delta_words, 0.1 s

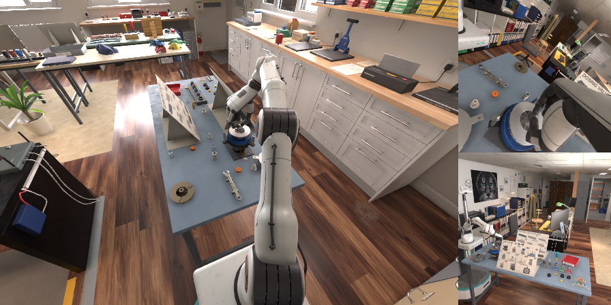R 51 533 718, 0 100 0, -91 0 -42, 0, tips 24 51 154, 26 79 157, 9 62 104, -14 57 92, -30 55 83. Base. Head -22 45. Camera 689, 0 71 71, 100 0 0

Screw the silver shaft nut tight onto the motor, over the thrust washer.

R right 0 cw 7t500504499i500497498m500500495r500500496l501501497 B500500500
